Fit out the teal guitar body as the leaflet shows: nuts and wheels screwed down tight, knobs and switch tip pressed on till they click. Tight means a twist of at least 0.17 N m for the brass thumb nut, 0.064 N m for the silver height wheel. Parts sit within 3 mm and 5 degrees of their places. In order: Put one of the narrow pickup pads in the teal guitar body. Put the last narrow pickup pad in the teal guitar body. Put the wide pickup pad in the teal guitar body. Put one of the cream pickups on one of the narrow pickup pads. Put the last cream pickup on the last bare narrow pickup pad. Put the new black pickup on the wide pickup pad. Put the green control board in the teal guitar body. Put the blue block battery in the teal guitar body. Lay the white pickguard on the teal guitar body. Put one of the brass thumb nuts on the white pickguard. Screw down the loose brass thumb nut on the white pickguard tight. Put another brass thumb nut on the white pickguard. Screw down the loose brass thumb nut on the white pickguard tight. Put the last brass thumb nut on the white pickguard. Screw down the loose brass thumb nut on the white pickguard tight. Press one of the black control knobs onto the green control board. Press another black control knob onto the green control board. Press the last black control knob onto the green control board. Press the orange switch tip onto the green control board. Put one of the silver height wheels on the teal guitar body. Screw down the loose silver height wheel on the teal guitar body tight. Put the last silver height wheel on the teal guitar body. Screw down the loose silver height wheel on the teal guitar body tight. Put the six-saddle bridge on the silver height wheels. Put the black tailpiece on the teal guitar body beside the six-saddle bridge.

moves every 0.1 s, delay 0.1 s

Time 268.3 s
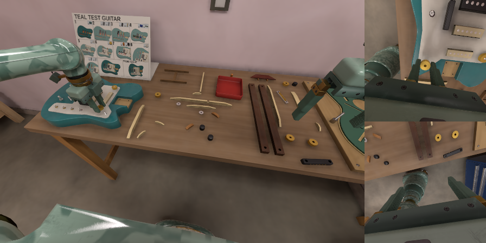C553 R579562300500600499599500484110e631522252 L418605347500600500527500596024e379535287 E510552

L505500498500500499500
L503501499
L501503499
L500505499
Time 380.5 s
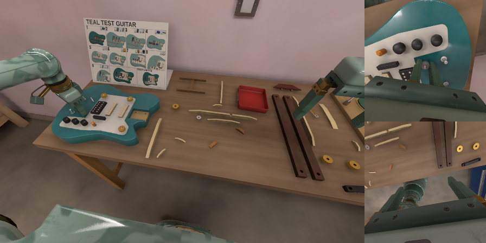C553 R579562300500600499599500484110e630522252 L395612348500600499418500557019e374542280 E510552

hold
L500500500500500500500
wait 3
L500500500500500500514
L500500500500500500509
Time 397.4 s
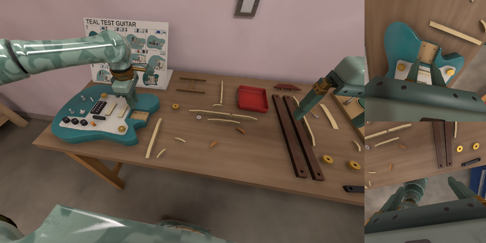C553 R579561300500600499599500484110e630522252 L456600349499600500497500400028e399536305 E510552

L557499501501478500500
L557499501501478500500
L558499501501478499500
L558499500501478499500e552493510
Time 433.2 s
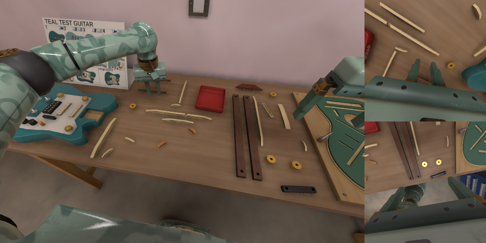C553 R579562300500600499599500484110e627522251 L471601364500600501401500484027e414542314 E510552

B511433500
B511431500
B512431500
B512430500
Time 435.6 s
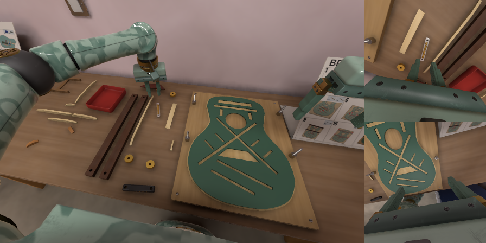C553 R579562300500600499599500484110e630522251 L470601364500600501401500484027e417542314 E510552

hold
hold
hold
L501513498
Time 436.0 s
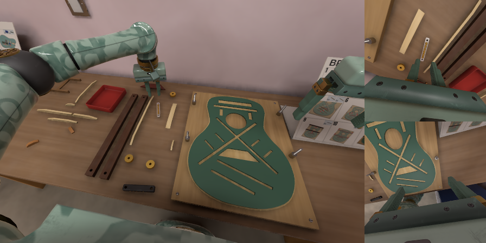C553 R579562300500600499599500484110e630522251 L471601364500600501401500484027e417542314 E510552

L502527497500501500500
L503537496500502500500
L503541496500502500500
L502537497
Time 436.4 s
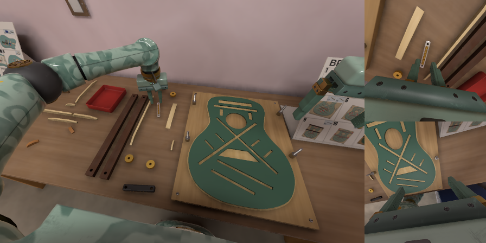C553 R579562300500600499599500484110e630522251 L471613363500600500401500486027e418548314 E510552

L501527499
L500514499
L500504499
hold
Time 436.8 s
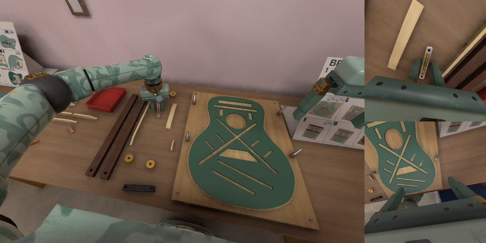C553 R579562300500600499599500484110e630522251 L472623362500600500401500487027e420555313 E510552

L500500500
hold
L500499500500500500473
hold
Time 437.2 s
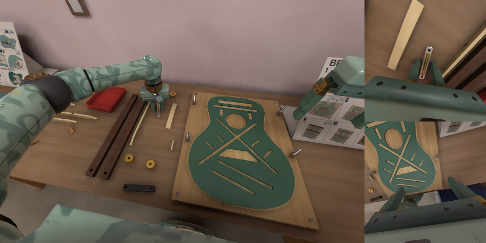C553 R579562300500600499599500484110e630522252 L472623362500600500401500487027e420555313 E510552

hold
hold
L500497499
L500486499
L498472500
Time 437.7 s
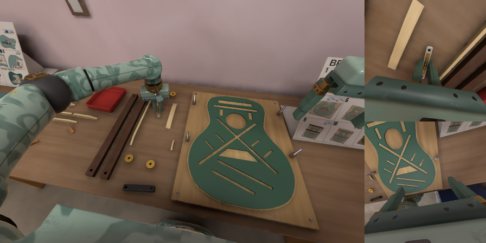C553 R579562300500600499599500484110e630522251 L472623362500600500401500487013e420555313 E510552

L491458500500502500500
L480451499499503500500
L463460499499504500500
L449474499499505500500e463484486
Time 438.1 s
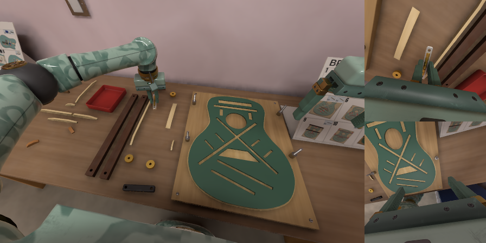C553 R579562300500600499599500484110e630522251 L469610362500600501401500488013e415547313 E510552

L441488499499506500500
L440496499499506500500
L439500498500506500500
L439499499500506500500
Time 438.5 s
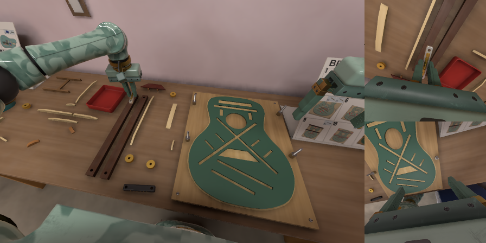C553 R579562300500600499599500484110e631522252 L445600362500600500400500497013e399543305 E510552

L438499499500506500500
L439500499500506500500
L440500498500506500500
L439500499500506501500
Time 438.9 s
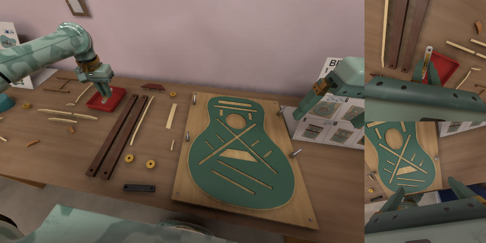C553 R579562300500600499599500484110e631522252 L422600362501600500400501505013e387544296 E510552

L440499499500506501500
L443499499500505500500
L455499499500503500500
L469500499500502501500
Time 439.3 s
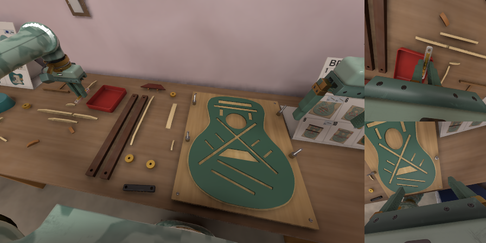C553 R579562300500600499599500484110e631522252 L393600361501600500401501515013e381544289 E510552

L485500500
L496499500
hold
hold
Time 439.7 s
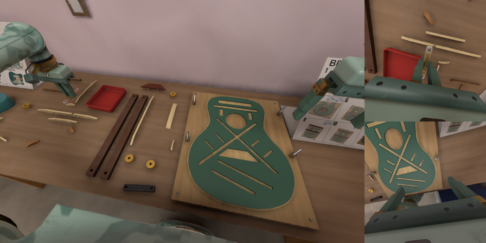C553 R579562300500600499599500484110e631522252 L384601361500600499401500517013e380544288 E510552

hold
hold
hold
L502499499
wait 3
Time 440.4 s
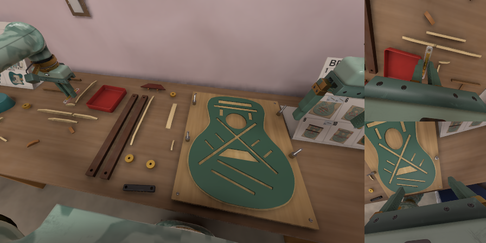C553 R579562300500600499599500484110e630522252 L385600361500600500401500517013e380544288 E510552

hold
B499503500
B499508500
B498512500
B497515500
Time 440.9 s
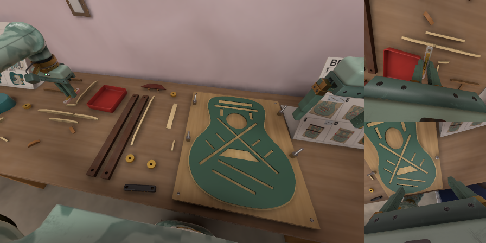C553 R579562300499600499599500484110e629522252 L385600361500600499401500517013e379544288 E510552

B496519500
B496523500
L499500500 B495526500
B494530500
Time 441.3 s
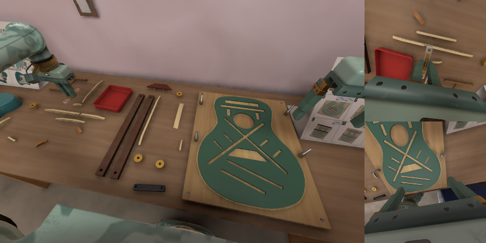C552 R579562300500600499599500484110e630522252 L385600361500600500401500517013e380544289 E510552

B494533500
B493536500
B492539500
B492543500
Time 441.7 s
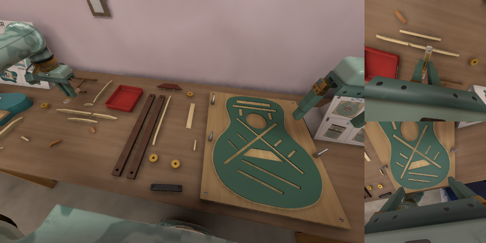C553 R579562300500600499599500484110e628522252 L385600361500600500401500517013e378544288 E510552

B492545500
B491547500
B490548500
B490551499
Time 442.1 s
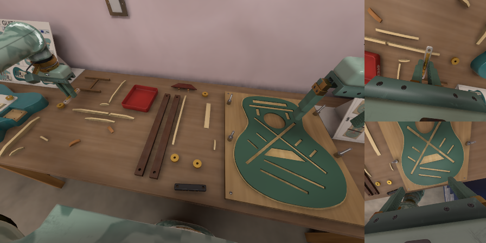C553 R579562300500600499599500484110e628522251 L385601361500600499401500517013e378544288 E510552

B490552499
B490554500
B490554500
B490555500
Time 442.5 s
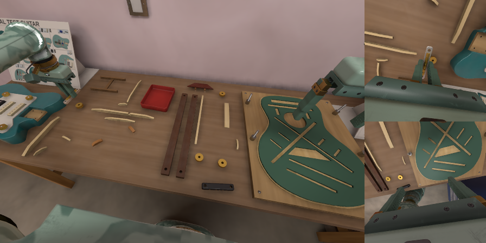C553 R579562300500600499599500484110e631522252 L385601361500600499401500517013e380544288 E510552

B489555500
B489555500
B490555500
B490554500
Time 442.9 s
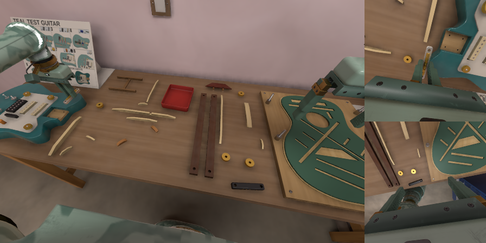C553 R579562300500600499599500484110e631522252 L385601361500600499401500517013e380544289 E510552

B490553500
B490553500
B490551500
B490549500
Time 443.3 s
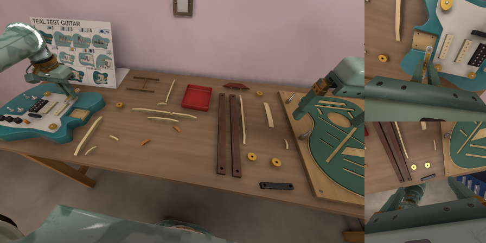C553 R579562300500600499599500484110e630522252 L385600361500600499401500517013e380544289 E510552

B491546500
B492544500
B492543500
B492540500
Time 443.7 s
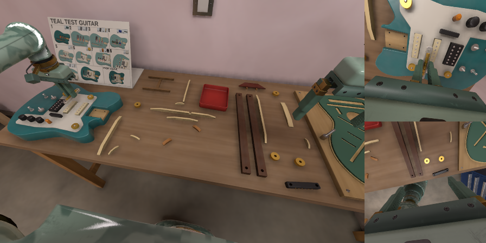C553 R579562300500600499599500484110e630522252 L385600361500600500401500517013e380544289 E510552

B493536500
B494533500
B494530500
B495527500
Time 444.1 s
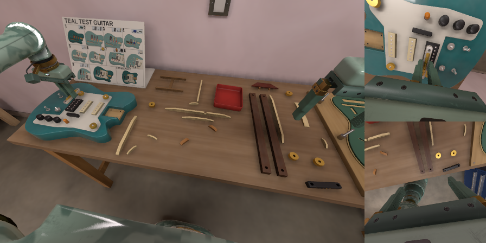C553 R579562300500600499599500484110e631522252 L385600361500600500401500517013e380544289 E510552

B496524500
B496519500
B497515500
B498511500
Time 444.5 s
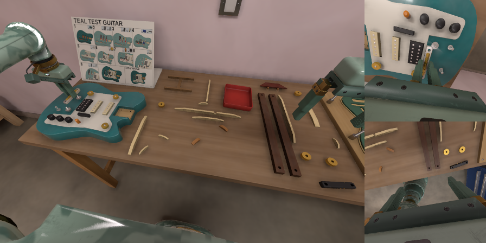C553 R579562300500600499599500484110e631522251 L385601361500600499401500517013e381544288 E510552

B498508500
hold
hold
hold
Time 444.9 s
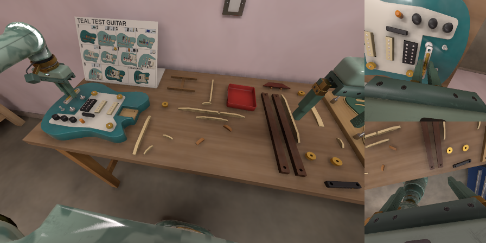C553 R579562300500600499599500484110e631522252 L385601361500600499401500517013e381544289 E510552

hold
hold
L498506499
L498512499
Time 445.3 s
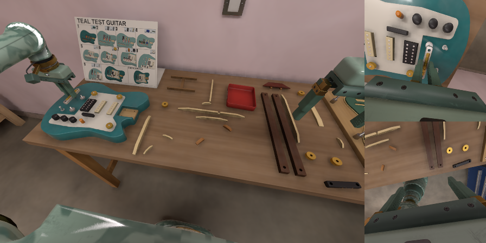C553 R579562300500600499599500484110e630522252 L385600361500600499401500517013e380544288 E510552

L498509499501500500500
hold
hold
hold
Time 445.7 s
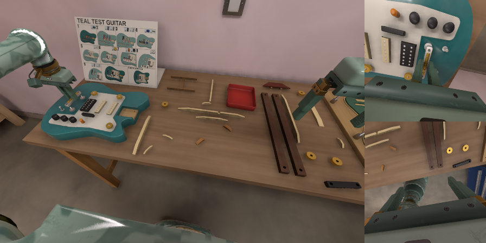C553 R579562300500600499599500484110e631522251 L384604361500600500401500517013e380546288 E510552

hold
L501500500499500500500
L501501501
L501503501
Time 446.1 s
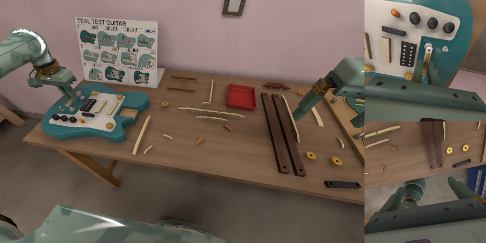C553 R579562300500600499599500484110e631522252 L384604361500600499401500517013e380546288 E510552

L500504500
L500504499
L500504499
L500505499
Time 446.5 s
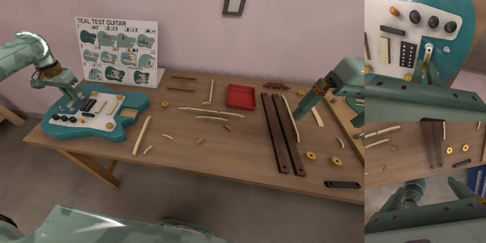C553 R579562300500600499599500484110e631522252 L385606361500600499401500517013e381546289 E510552

L500505500
L500505500
L500504499
L500504499
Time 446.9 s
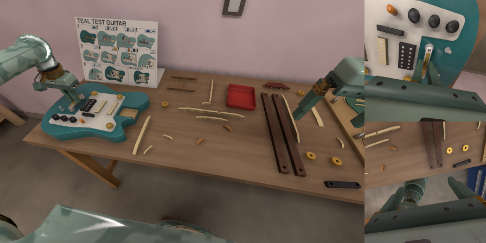C553 R579562300500600499599500484110e631522252 L384608361500600499401500517013e381547289 E510552

L500504500
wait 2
L500500499
hold
L500500499500500500518
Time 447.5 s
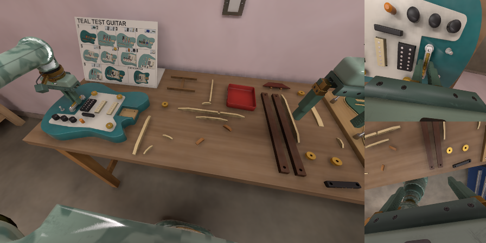C553 R579562300500600499599500484110e630522252 L384610361500600500401500516013e381548289 E510552

hold
hold
hold
L501497499
L505487498500499500500
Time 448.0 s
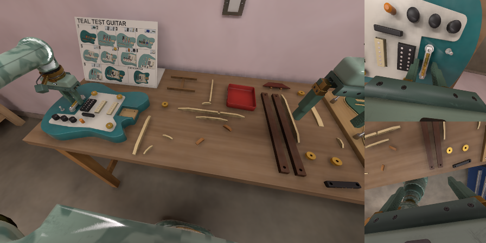C553 R579562300500600499599500484110e630522252 L384610361500600500401500516031e381548289 E510552

L512477496500497500500
L529478490500491500500
L547485484500485500500
L556492480499481500500
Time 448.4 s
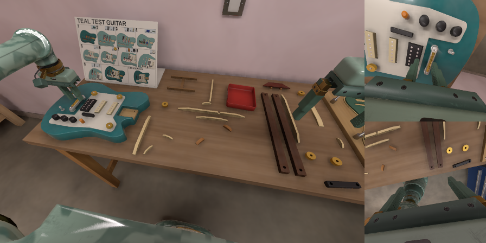C553 R579562300500600499599500484110e631522252 L391603359500600500401500510031e379545287 E510552

L559497479499479500500
L559500480499478499500
L559501480500478499500e509496512
L560500480500477500500
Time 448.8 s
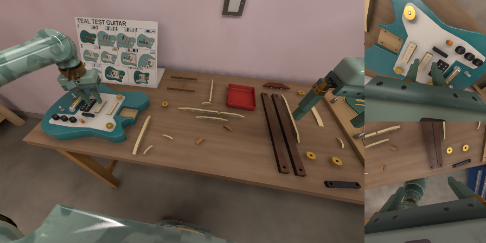C553 R579562300500600499599500484110e630522252 L412601352499600500401499485031e379545288 E510552

L560500479499476500500
L559500480499475499500
L559500480500475499500
L560499480500475500500
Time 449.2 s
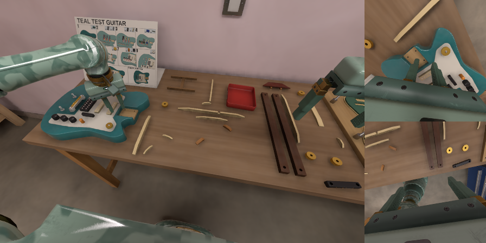C553 R579562300500600499599500484110e630522252 L437601344499600500412499452031e386543295 E510552

L559499480500475500500
L558500480500476499500
L559500479500476499500
L558500480500476500500
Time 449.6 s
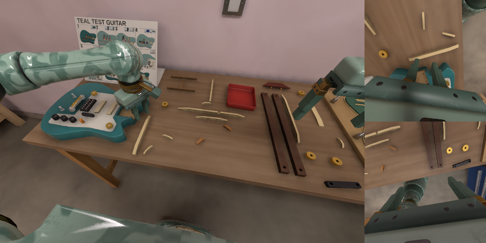C553 R579562300500600499599500484110e630522252 L466601334500600500439500421031e399541306 E510552

L558499480500476500500
L558499480500477499500
L558499481500479499500
L557500481500480499500
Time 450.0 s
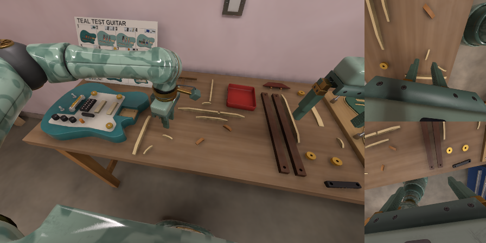C553 R579562300500600499599500484110e630522252 L491601326499600500470500405031e420538315 E510552

L554499482500482499500
L543499485500487500500
L530499490500492499500
L516499494500496499500
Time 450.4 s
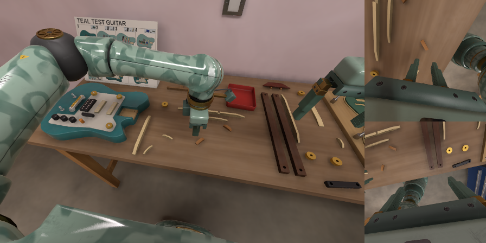C553 R579562300500600499599500484110e630522252 L513601319499600500495500400031e442535318 E510552

hold
hold
hold
hold
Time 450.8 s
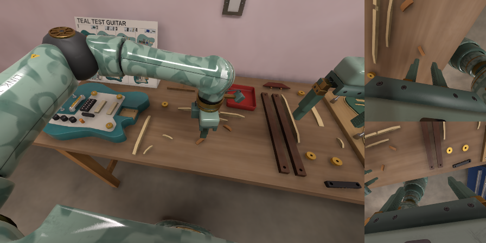C553 R579562300500600499599500484110e630522252 L518601317500600499499499400031e446535318 E510552

L500500500
B500499500
B499496500
B499491500
B498485500
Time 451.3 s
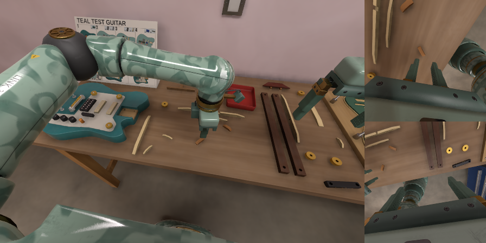C553 R579562300500600499599500484110e631522251 L518601317500600499498499400031e446535317 E510552

B498480500
B497475500
B496470500
B496466501
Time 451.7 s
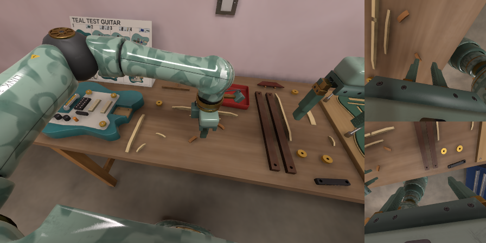C553 R579562300500600499599500484110e632522251 L518601318500600499498499400031e447535317 E510552

B496462501
B495458500
B494455500
B494452500
